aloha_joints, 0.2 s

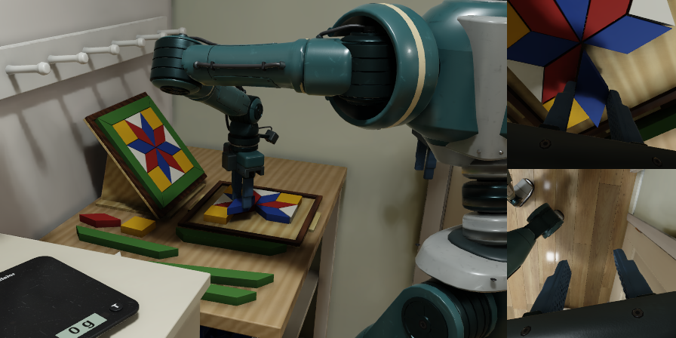R joints 20 53 -37 135 57 -105 -4, 301 -229 110, 0 1 -100, 88 -47 0, 52. L joints 85 39 -113 97 82 -64 -33, 450 187 55, 0 0 -100, -100 6 0, 37. Torso joints 389. Base. Camera -564 813 567, 79 -51 -35, -53 -85 4
[1.489, 0.688, -1.980, 1.700, 1.436, -1.124, -0.574, 0.34, 0.357, 0.929, -0.646, 2.350, 1.002, -1.839, -0.063, 0.47, 0.389, 0.000, 0.000, 0.000]

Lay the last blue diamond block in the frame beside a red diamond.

[1.481, 0.685, -1.982, 1.693, 1.431, -1.118, -0.575, 0.31, 0.357, 0.929, -0.646, 2.350, 1.002, -1.839, -0.063, 0.47, 0.389, 0.000, 0.000, 0.000]
